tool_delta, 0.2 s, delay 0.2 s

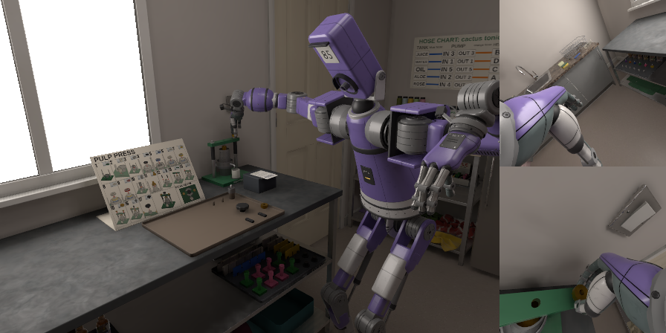R -92 386 1868, 0 100 0, -13 0 99, 22, tips 13 27 124, 23 65 125, 5 63 125, -10 40 60. L 371 289 686, 0 100 0, 84 0 55, 96, tips 15 12 123, 21 -106 124, 4 -106 125, -13 -107 122. Base. Camera 611, -1 29 96, 100 3 0

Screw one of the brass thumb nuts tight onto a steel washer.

R502501499499500543503t501498500i500503500m500503500r500500502 L500500500 B500500500
